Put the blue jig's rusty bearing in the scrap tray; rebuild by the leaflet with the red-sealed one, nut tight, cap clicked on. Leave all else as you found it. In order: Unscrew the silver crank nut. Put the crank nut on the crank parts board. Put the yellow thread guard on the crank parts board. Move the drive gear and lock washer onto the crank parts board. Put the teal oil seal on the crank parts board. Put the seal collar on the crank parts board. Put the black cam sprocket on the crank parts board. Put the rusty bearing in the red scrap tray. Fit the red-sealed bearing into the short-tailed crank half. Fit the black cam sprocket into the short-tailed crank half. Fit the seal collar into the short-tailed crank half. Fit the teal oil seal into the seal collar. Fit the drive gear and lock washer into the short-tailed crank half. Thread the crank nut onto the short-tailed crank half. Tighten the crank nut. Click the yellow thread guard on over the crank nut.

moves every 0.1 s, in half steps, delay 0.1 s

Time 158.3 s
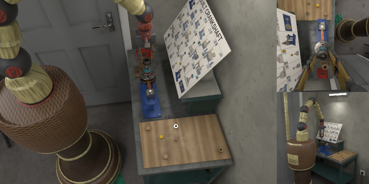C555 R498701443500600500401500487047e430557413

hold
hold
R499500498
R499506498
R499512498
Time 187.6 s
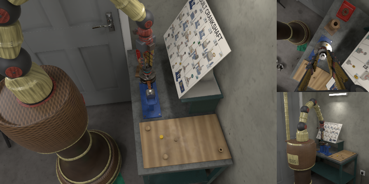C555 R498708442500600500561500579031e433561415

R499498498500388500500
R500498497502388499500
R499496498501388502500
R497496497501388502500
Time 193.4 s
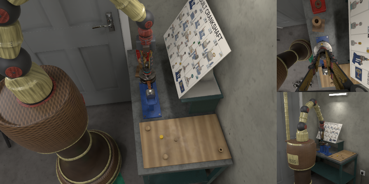C555 R498709442500600500600500491021e433561415

R497498497499612498500
R499498498500612500500
R499498498498588501500
R499498498498546501500
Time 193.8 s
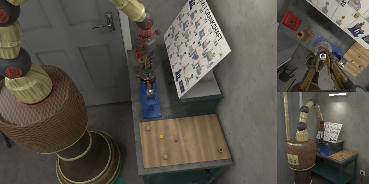C555 R498709442500600500559500419021e433561415

Re511498507
hold
hold
hold
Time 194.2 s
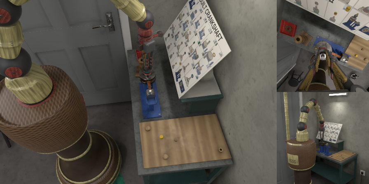C555 R498709442499600500554500416021e434561415

R497496497500500500510
hold
hold
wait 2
R500498497
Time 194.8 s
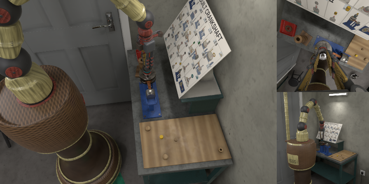C555 R498709442499600500554500416032e434561415

R500498497502476499500
R500498497502434499500
R499496498500400500500
R499496498500388500500
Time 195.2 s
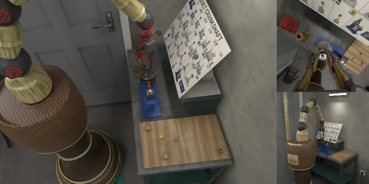C555 R498709442500600500577500436031e434561415

R499496498501388502500
R497496497501388502500
R499496496503388500500
R497498497503388500500
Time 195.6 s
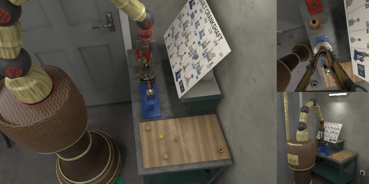C555 R498709443500600500599501512031e433561415

R497498497502388499500
R499498498500388500500
R500496497500388500500
R500496497501388502500
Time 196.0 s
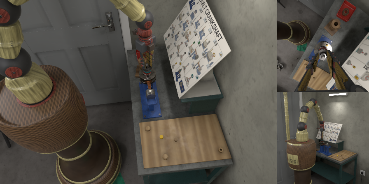C555 R498709442500600500568500573031e433561415

R497496497501388502500
R497496497501388502500
R499496498502388499500
R500498497502388499500
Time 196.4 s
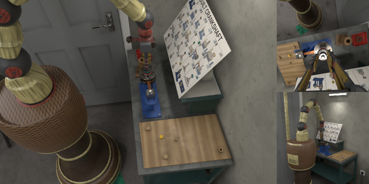C555 R498709442499600500494500600031e433561415

R497498497501388502500
R497498497501388502500
R500496497500388500500
R500496497502388499500
